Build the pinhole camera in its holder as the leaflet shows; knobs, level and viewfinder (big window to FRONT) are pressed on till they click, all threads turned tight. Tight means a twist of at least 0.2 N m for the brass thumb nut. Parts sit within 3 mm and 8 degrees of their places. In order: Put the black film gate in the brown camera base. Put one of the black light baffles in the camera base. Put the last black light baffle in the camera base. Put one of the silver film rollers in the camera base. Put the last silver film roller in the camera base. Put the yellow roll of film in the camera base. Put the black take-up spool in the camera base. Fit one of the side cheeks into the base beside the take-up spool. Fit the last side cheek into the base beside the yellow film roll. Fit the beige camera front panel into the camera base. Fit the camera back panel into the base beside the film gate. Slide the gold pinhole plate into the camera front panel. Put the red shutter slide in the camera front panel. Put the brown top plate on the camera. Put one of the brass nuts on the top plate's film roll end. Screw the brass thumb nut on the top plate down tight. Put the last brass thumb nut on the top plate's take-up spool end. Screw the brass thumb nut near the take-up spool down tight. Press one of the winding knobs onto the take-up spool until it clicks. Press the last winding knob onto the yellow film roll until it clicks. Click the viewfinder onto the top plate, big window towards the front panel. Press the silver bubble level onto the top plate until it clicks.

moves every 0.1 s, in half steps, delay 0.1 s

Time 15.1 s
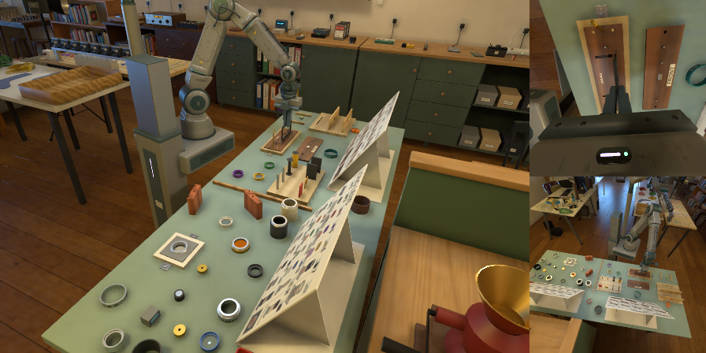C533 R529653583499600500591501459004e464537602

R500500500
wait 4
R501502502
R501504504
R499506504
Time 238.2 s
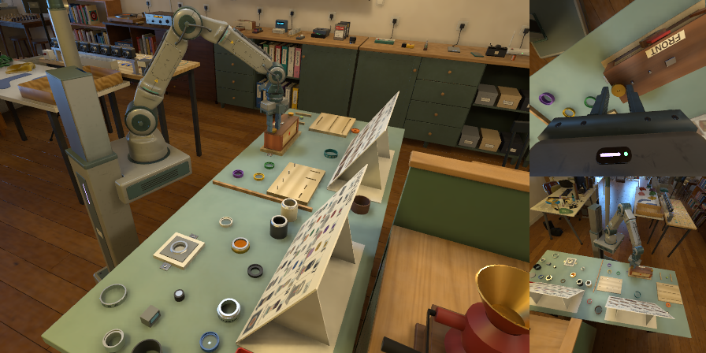C533 R515648561500600499568501573031e439545551

R500502500500428500500
R500500500500472500469
hold
hold
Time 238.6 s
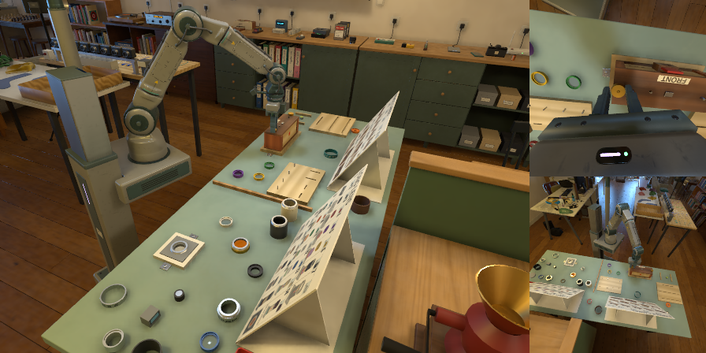C533 R515648562500600499521501598023e440545548

hold
R497500499500508500500
R497500499500548500500
R499500498500592500500
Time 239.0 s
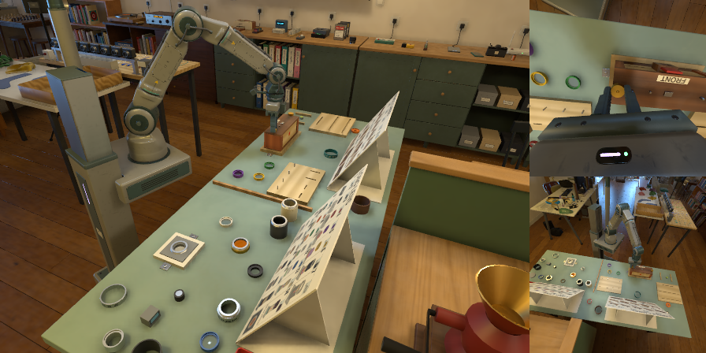C533 R515648562500600499523501597023e440545548

R499502498500618500500
R499502498500622500500
R499502498500622500500
R499502498500622500500
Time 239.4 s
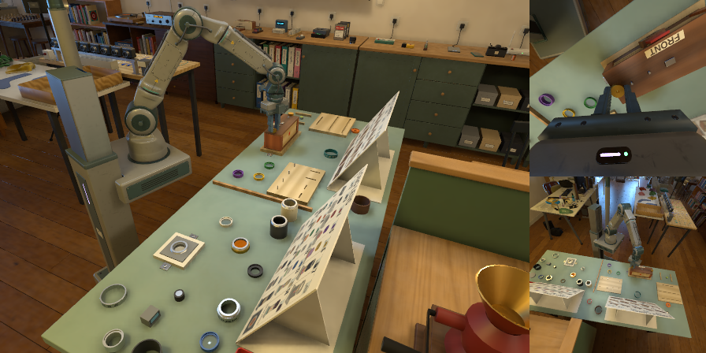C533 R515648562500600499582501557023e440545552

R499502498500622500500e495504535
R499502498500622500500
R499502498498622501500
R499502498498620501500
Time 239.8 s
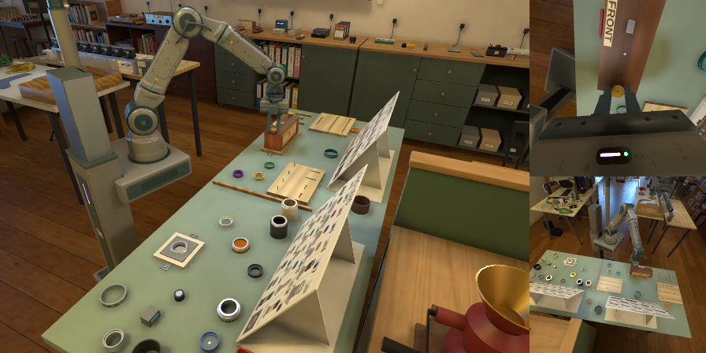C533 R515648562500600500596500474023e438546559

R499502498500620500500
R499502498500622500500
R499502498500622500500
R499502498500620500500
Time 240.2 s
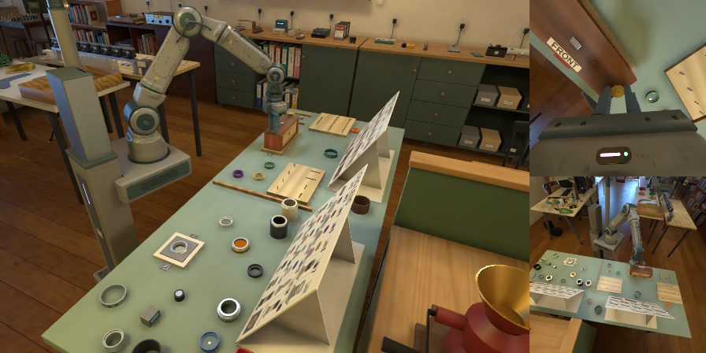C533 R515648562500600500543500410023e438547564

R499502498500620500500
R499502498500622500500e498516543
R499502498500622500500
R499502498500620500500
